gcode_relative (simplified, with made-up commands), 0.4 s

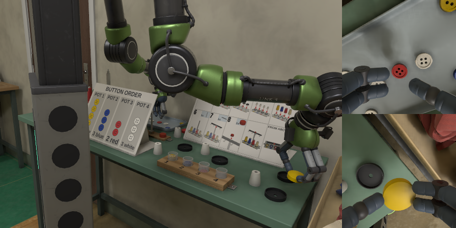R 402 -364 93, 0 -4 -100, -17 -98 4, 33, tips 0 -26 129, 12 24 131, -12 24 131. L 391 427 33, 0 4 -100, -9 -100 -4, 23, tips 0 21 129, 12 -20 131, -12 -20 131. Base. Camera -186 -779 429, 45 85 -27, 89 -46 3

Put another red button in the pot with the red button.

T1 G91 G1 X0.0 Y0.0 Z0.0 A0.0 B0.0 C0.0 S18.0
T2 G91 G1 X0.0 Y-0.6 Z-20.9 A0.0 B-0.3 C0.5 S23.6
